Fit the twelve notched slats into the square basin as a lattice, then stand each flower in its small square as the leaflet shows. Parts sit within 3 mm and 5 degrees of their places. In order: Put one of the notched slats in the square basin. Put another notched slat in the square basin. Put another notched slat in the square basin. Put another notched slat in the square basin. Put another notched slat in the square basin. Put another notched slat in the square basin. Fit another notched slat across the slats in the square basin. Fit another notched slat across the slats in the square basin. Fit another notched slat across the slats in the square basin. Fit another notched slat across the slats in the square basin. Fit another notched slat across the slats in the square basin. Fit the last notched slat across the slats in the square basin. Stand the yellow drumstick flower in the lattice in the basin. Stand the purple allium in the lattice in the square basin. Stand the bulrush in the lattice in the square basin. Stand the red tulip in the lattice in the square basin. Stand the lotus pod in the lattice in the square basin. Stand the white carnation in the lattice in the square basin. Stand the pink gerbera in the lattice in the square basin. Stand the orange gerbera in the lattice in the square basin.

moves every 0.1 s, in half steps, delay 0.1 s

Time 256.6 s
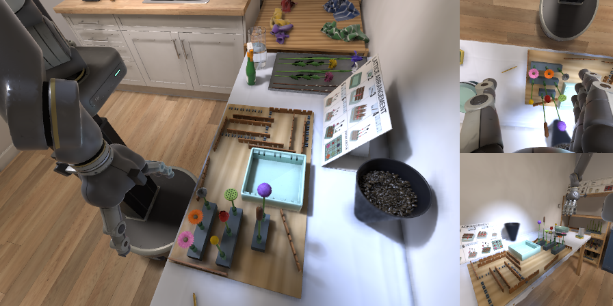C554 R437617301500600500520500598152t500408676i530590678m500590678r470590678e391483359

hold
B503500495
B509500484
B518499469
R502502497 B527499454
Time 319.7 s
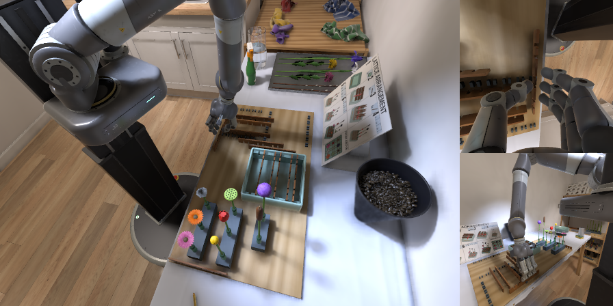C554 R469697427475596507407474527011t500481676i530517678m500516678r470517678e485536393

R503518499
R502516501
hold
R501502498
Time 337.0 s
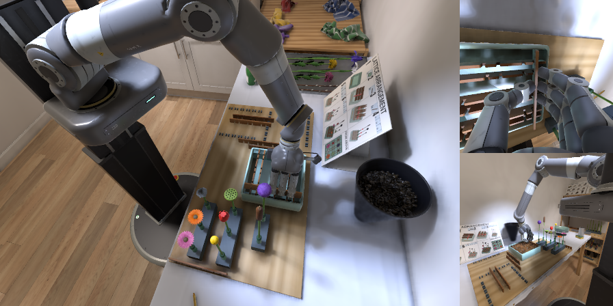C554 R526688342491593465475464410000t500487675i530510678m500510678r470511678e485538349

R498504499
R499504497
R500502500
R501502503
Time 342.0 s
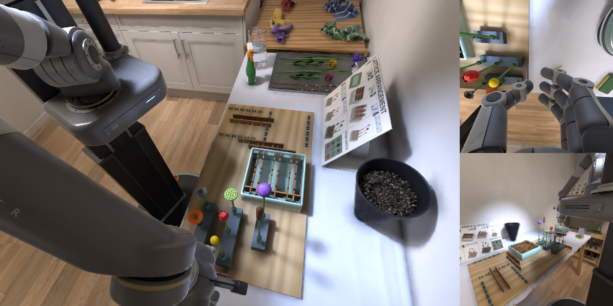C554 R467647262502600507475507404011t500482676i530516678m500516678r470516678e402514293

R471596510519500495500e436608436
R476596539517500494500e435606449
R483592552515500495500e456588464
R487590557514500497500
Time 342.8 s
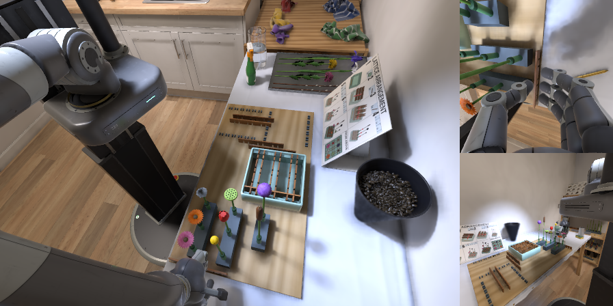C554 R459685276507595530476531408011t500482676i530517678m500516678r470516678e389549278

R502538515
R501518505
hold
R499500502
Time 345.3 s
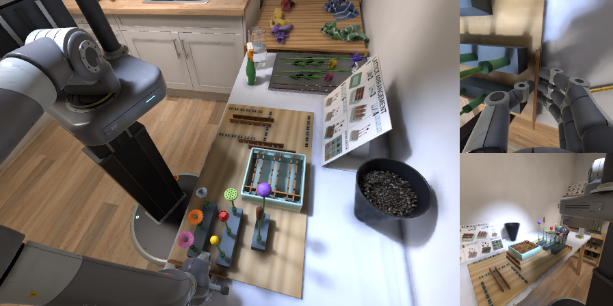C554 R458702279508595530476531408001t500486677i530511678m500511679r470511678e392561276

Rt500507497i500498499m500497499r500499499
Rt500511495i500498498m500495497r500498498
Rt500511495i500496498r500496498
R500498500i500495498m500494498r500495498
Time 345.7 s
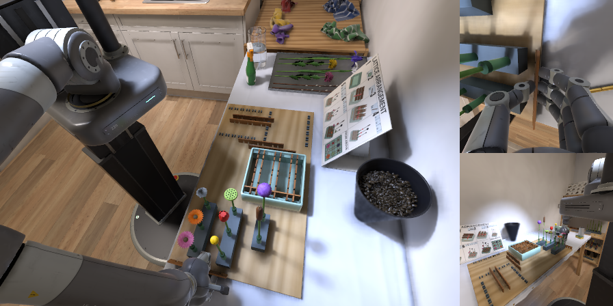C554 R458702279508595530476531408001t500487676i530511678m500511678r470511678e392561276

R500488500m500494498
R500474500
R499460497
R499452495
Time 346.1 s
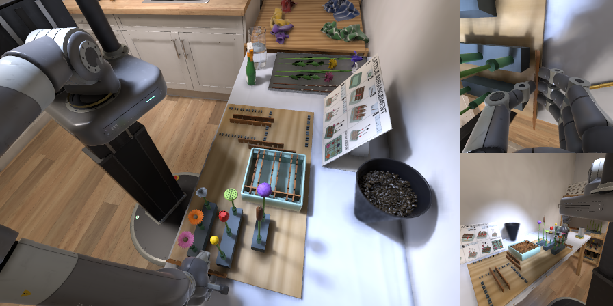C554 R458698279508595530476531408000t500487675i530511678m500511678r470511678e391558276

R499458495
R499470497
R499484497
R499492497
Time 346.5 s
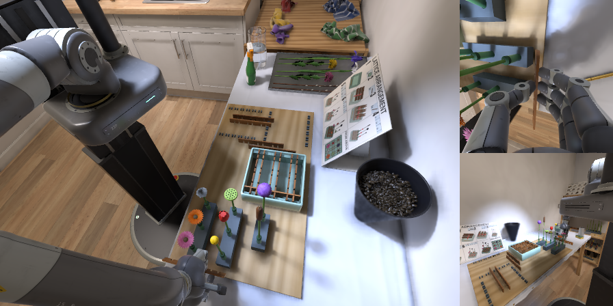C554 R458690278508595529476530408000t500487675i530511678m500511678r470511678e389552278

R500498500502500501500
hold
hold
hold
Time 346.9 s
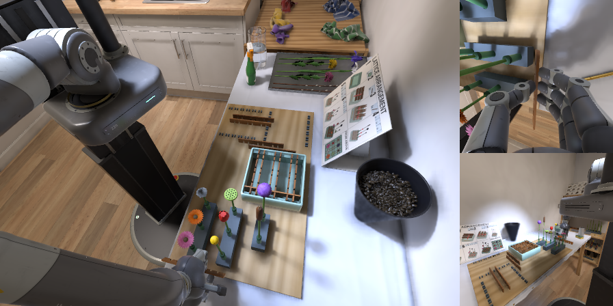C554 R458689278508595530476531408000t500487675i530511678m500511678r470511678e389551278

R497500486
R491500472497500501500
R491500469486500503500
R494500475473500507500
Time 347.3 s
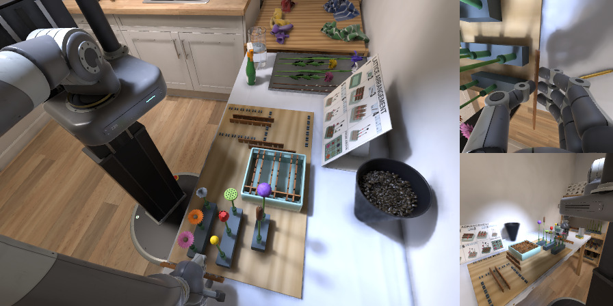C554 R457689273507596528476529407000t500487675i530511678m500511678r470511678e388552278

R497498482467500508500e570430516
R495498481464500509500e589426523
R492498474463500511500e599432529
R492494467467500508500
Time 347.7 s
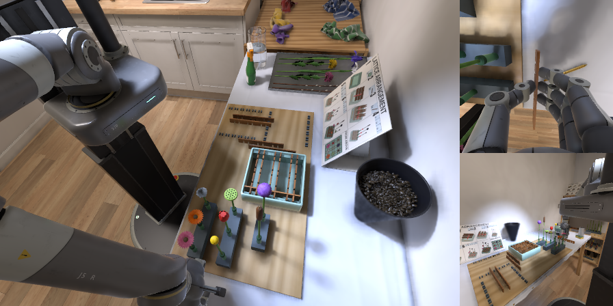C554 R456690268501600504475504403000t500487675i530511678m500511678r470511678e401539281

R490474462478500505500
R488450462
R489424491497500501500
R499408525497500501500
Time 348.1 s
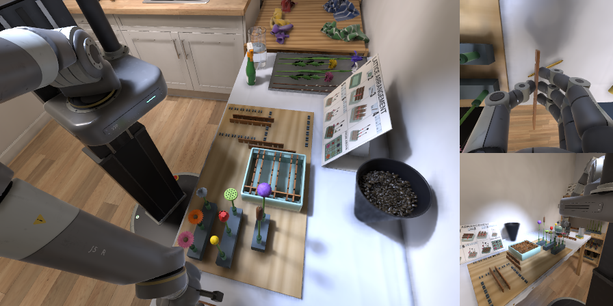C554 R453682260498600490474490404000t500487675i530511678m500511678r470511678e410529286

R506402545
R506400548499500502500
R504400544499500502500
R502402543499498502500
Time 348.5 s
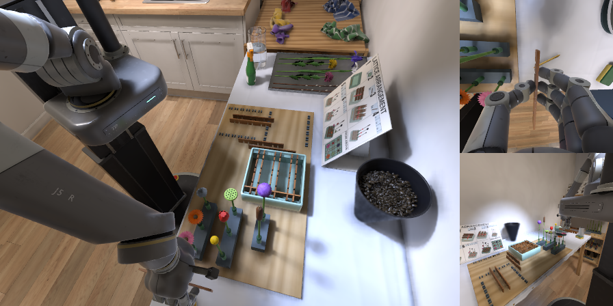C554 R454660269497599488474488404000t500487675i530511678m500511678r470511678e407510296

R504402547499498502500
R504400547
R506402545501500503500
R507404546499500502500
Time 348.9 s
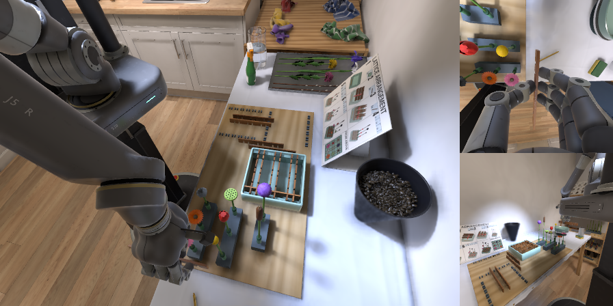C554 R455635280497599485475485404000t500487675i530511678m500511678r470511678e401490317

R516408554
R523414563499500502500
R535426570499500502500
R549442578496500502500
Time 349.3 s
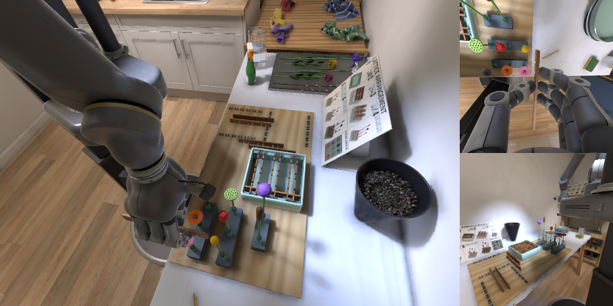C554 R458618291496598483475482405000t500487675i530511678m500511678r470511678e400480334

R560460583495500504500t500509497r500494498
R565476586493500503500
R571492584495500501500
R573504581495500501500
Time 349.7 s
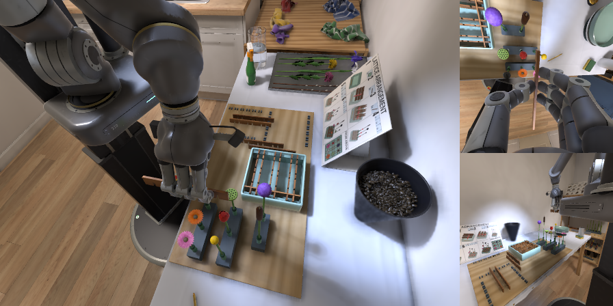C554 R471610309494597477475477406000t500487676i530511678m500511678r470511678e405476348

R575518577493500503500e555526444
R574530575493500503500e568542417
R573544565493500500500e580558410
R570554558494500499500e591564426
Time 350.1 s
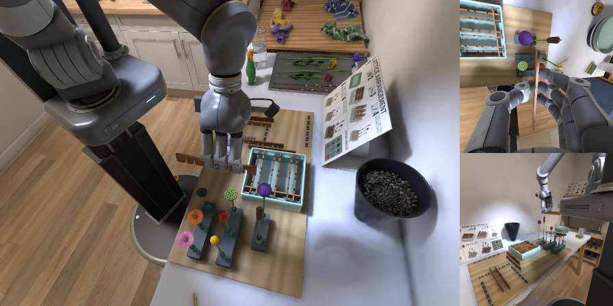C554 R488614326492596472476471407000t500487676i530511678m500511678r470511678e417481337

R565566551496500500500e599564455
R560576543e603564476
R557586534498500499500e597568486
R550592525497500498500e591572492
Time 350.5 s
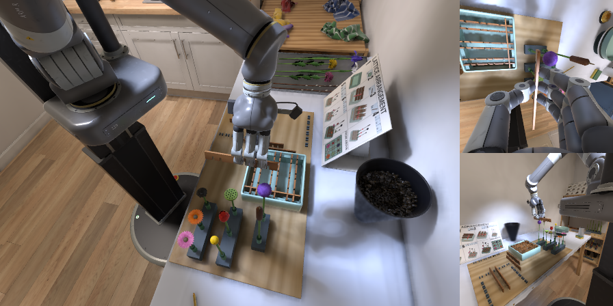C554 R502630337491595469476468408000t500487676i530511678m500511678r470511678e440496325

R548594522
R549592520498498499500
R549594520498498499500
R547594519
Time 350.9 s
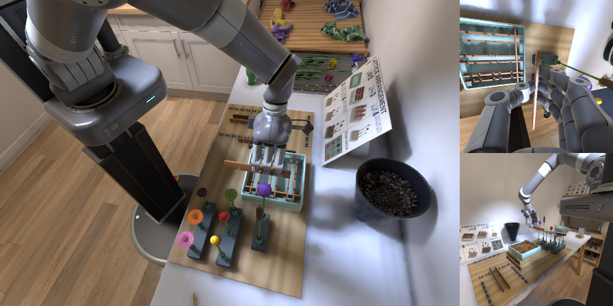C554 R515654342490594467477466409000t500487676i530511678m500511678r470511678e464518326

R547594519497500498500e563584515
R548594517e559588519
R540588515e547580519
R531578511499500497500e536570517
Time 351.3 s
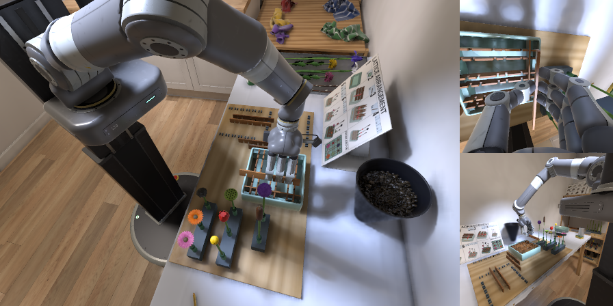C554 R524673346490593465477464410000t500487676i530511678m500511678r470511678e475533329

R517558506e523550512
R507538500e511530504
R502518497e503512499
Re499502497
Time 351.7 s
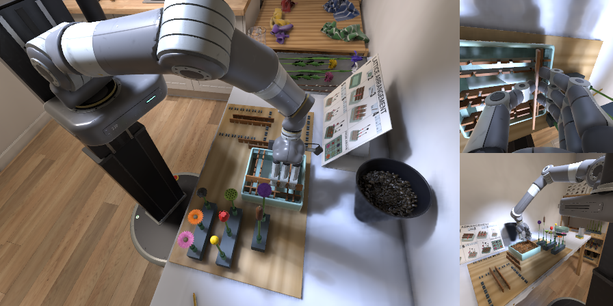C554 R527684348490593465477463410000t500487676i530511678m500511678r470511678e481546332

R499500497
hold
hold
hold
R500504500500498500500
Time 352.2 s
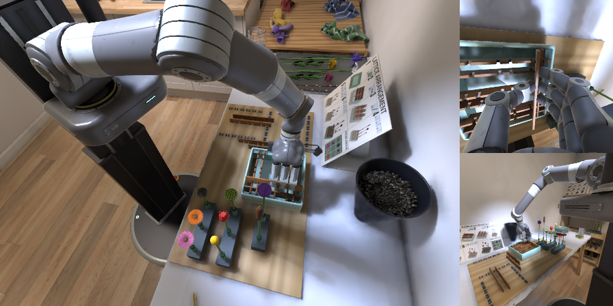C554 R527685347491593465476464410000t500487676i530511678m500511678r470511678e481546332

R500510500
R500512500
R500512500
R501510503
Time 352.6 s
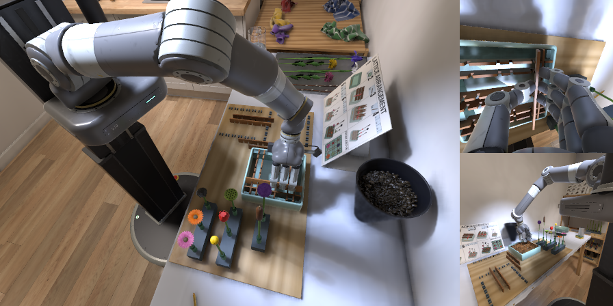C554 R527687347491593465477464410000t500487676i530511678m500511678r470511678e482548332

R501508505
R501506503
R500506500
R500506500
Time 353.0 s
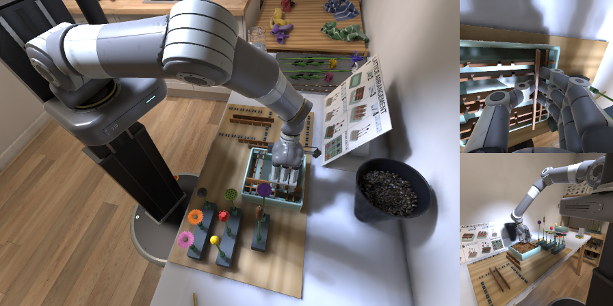C554 R527688348491593465477464410000t500487676i530511678m500511678r470511678e482549332

hold
R500502500
hold
hold
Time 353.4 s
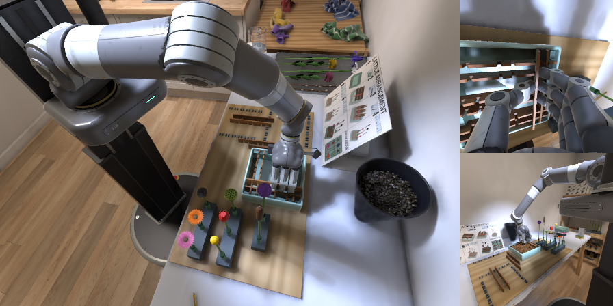C554 R527689348491593465477464410000t500487676i530511678m500511678r470511678e483550333

hold
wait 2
Rt500505498i500497499m500497499r500497499
Rt500501500i500499500m500499500r500499500
Rt500498500i500502500m500502500r500502500
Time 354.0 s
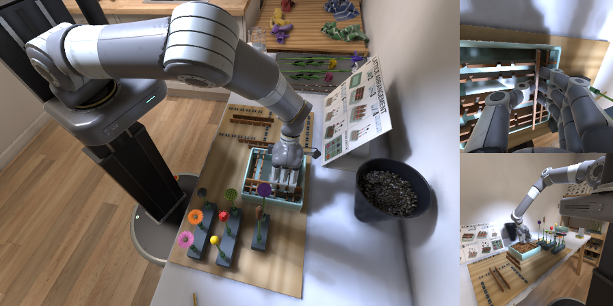C554 R527689348491593465477464410000t500487676i530511678m500511678r470511678e483550333

Rt500497500i500503500m500503500r500503500
Rt500496500i500504500m500504500r500504500
Rt500496500i500504500m500504500r500504500
Ri500502500
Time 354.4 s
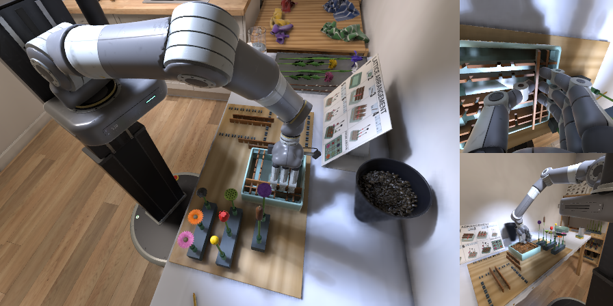C554 R527689348491593465477464410006t500484676i530514678m500514678r470513678e483550332

hold
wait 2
R498498499
R499494495
R498488492
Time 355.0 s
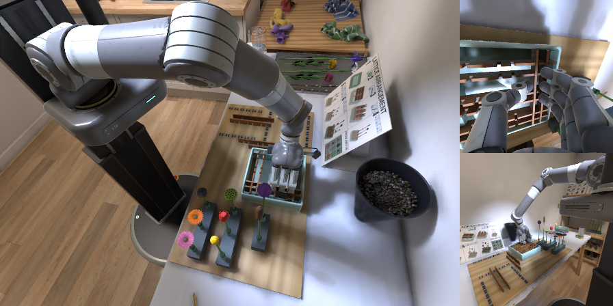C554 R527689348491593465477464410011t500481676i530516678m500516679r470516678e483549332

R498480492
R497468501
R498454515
R496462542
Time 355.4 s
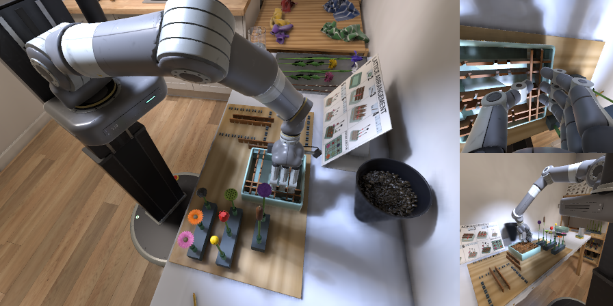C554 R527685347492593465477464410011t500481676i530516678m500517679r470516678e481545331

R492484575e515494537
R489502601
R487506607
R488504605
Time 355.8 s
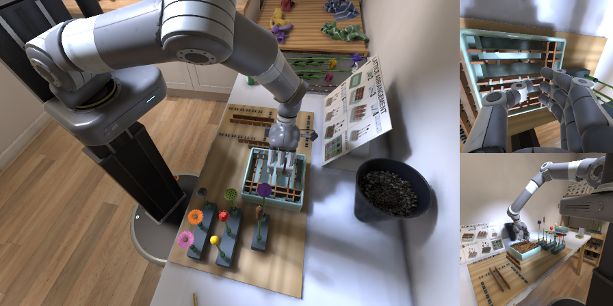C554 R525680365492593465477464410012t500481676i530516678m500517679r470516678e485543343

R488504605
R488504605
R488504605e516516566
R488504605e515522568
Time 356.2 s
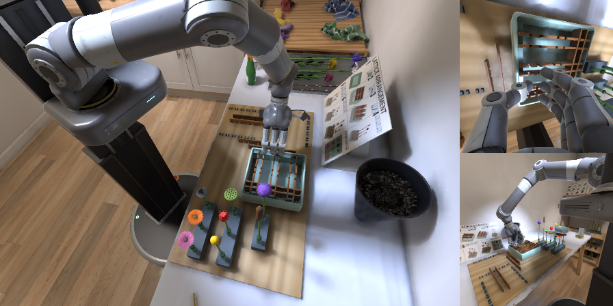C554 R523681385491593465477464410012t500481676i530516678m500517679r470516678e489544355

R488504605499500502500e512522573
R488504605e509522575
R488504605
R489504603
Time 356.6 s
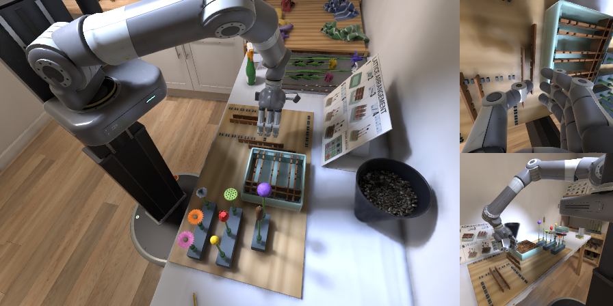C554 R520682409491593464477463410012t500481676i530516678m500517679r470516678e492549371

R488504605
R487506607
R488508605
R489524589
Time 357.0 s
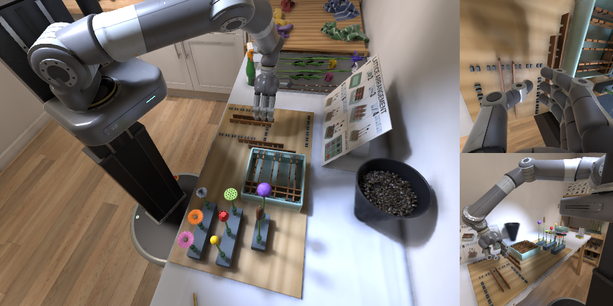C554 R518683432490593464477463410012t500481676i530516678m500517679r470516678e491555389

R491546565
R495552536
R499540513
R500524500501500498500
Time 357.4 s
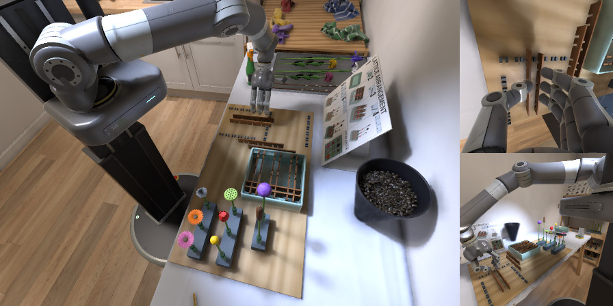C554 R516691448490593464477462410012t500481676i530516678m500517679r470516678e489566403

R498512499
R500504500
hold
hold
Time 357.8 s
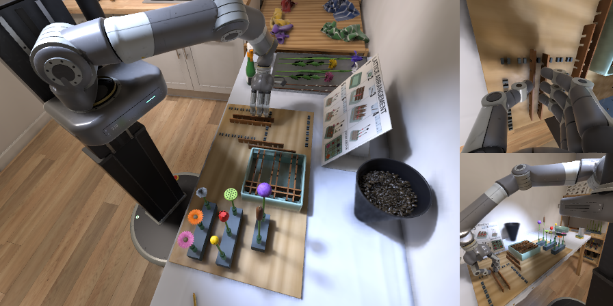C554 R516695448491593464477463410012t500481676i530516678m500517679r470516678e489569404

R499510502
R498520503
R498522503
R499520502
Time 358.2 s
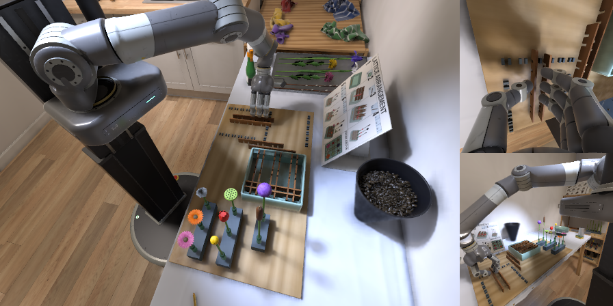C554 R516697448491593464477463410012t500481676i530516678m500517679r470516678e489570404

R499518502
R499516502
R502508501
hold
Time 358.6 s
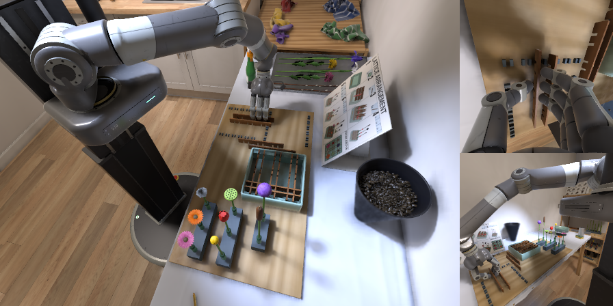C554 R516702449491593464477463410012t500481676i530516678m500517679r470516678e488574406

hold
hold
hold
Rt500506500i500495500m500494500r500495500
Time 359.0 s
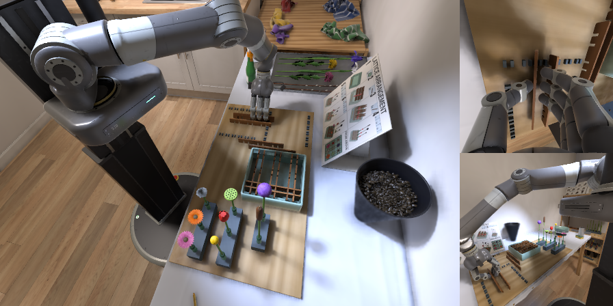C554 R516702449491593464477463410012t500481676i530516678m500517679r470516678e488574406

hold
Rt500506500i500495500m500494500r500495500
Rt500506499i500494500m500494499r500495500
R500492500t500501499i500494500m500498499r500495500
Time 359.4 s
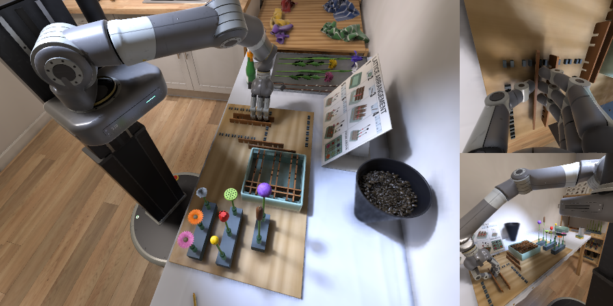C554 R516702449491593464477463410002t500486677i530512678m500512679r470512678e488574406

R500480500t500504498i500498499m500497499r500499499
R501466503t500508496i500498498m500496498r500498498
R500454504t500513495i500498498m500495498r500497498
R500454504i500497498r500496498
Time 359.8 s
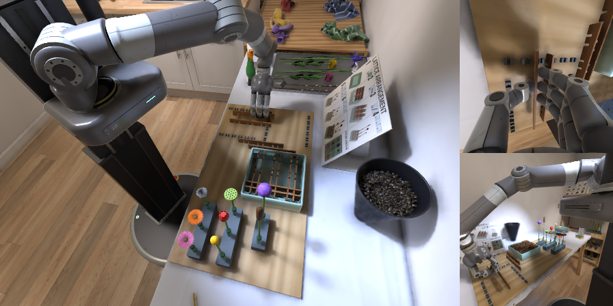C554 R516696449491593464477463410001t500486676i530510678m500510678r470511678e488571405

R502464504i500496498r500495498
R501478503t500510496i500495498m500494498
R499490502
R500496500
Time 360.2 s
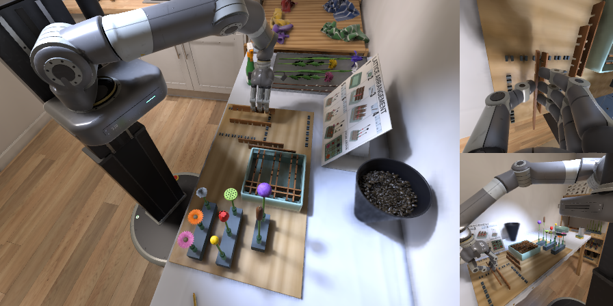C554 R516689450491593464477463410000t500487676i530511678m500511678r470511678e488565404

hold
hold
hold
R501496487
R505490468e509486470
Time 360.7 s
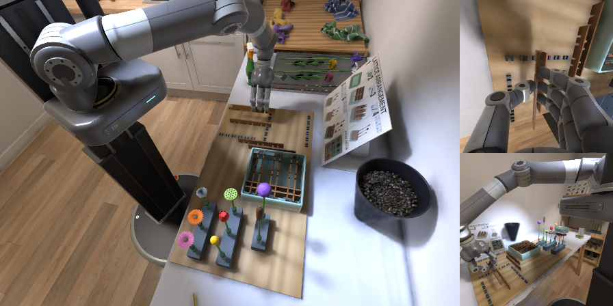C554 R516689450491593464477463410000t500487676i530511678m500511678r470511678e488565404

R509482442e514476450
R512476421
R514472406
R514472399
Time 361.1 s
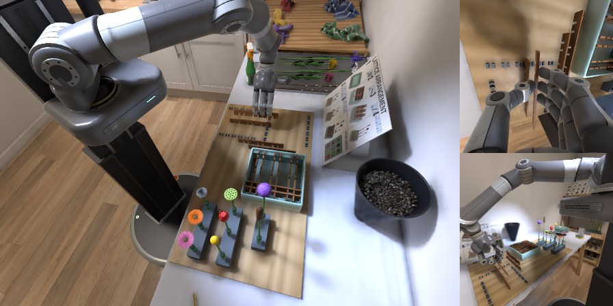C554 R518685436491593464477463410000t500487676i530511678m500511678r470511678e491559394

R515476397
R516478395
R516482395
R514484394500500500500e494476417
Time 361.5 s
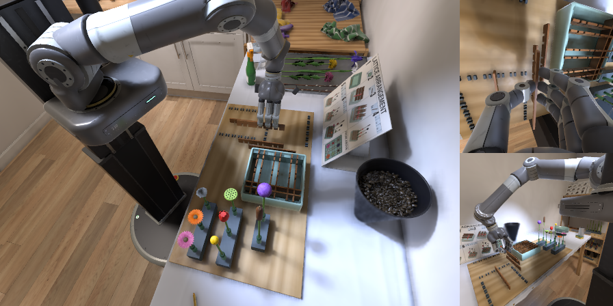C554 R522680413491593464477463410000t500487676i530511678m500511678r470511678e492549376

R515488393
R517490394
R516494395
R516496395
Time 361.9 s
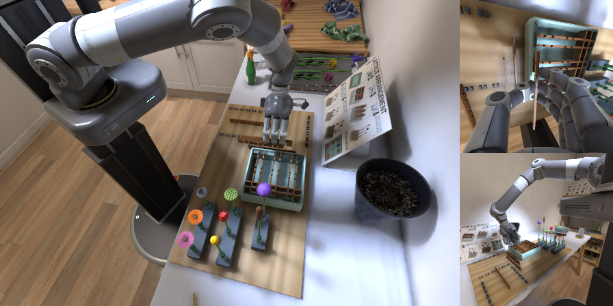C554 R525677389492593465477464410000t500487676i530511678m500511678r470511678e489544359

R517500394
R516506395
R513518408
R511526427e487522448
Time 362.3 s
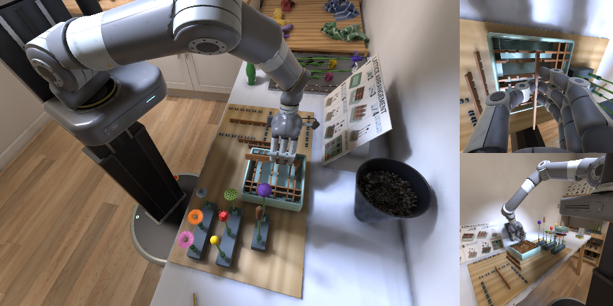C554 R529678366491593464477463410000t500487676i530511678m500511678r470511678e486542344

R508528456501500498500e494526466
R501526482e500518488
R499516497500500500500e503510502
R500508500
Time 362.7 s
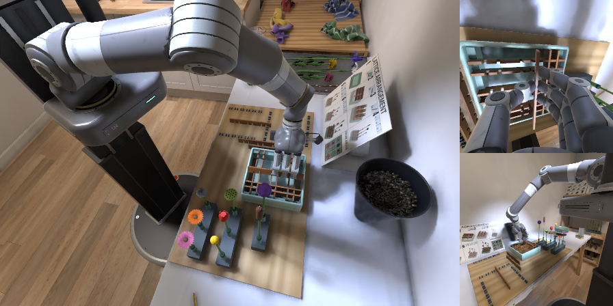C554 R530684358491593465477464409000t500487676i530511678m500511678r470511678e484547337

R500502500
hold
hold
hold
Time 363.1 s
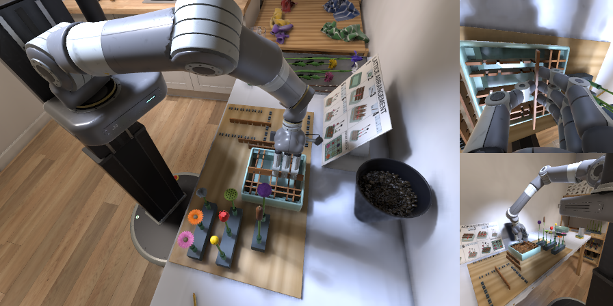C554 R530684358491593465477464410000t500487676i530511678m500511678r470511678e485548338

R500506500
R500512500500502500500
R499512502
R501510503
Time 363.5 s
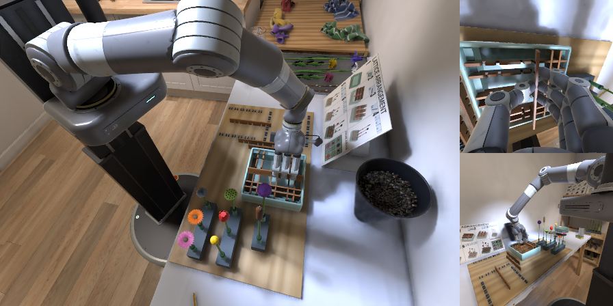C554 R530686358491593465476464410000t500487676i530511678m500511678r470511678e485549338

R501510503
R500510504
R501506503
R500504500
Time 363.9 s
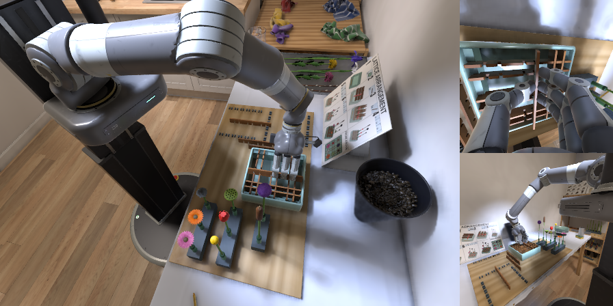C554 R530688359491593465476464410000t500487676i530511678m500511678r470511678e486551339

R500506500
R500506500
hold
R498502499
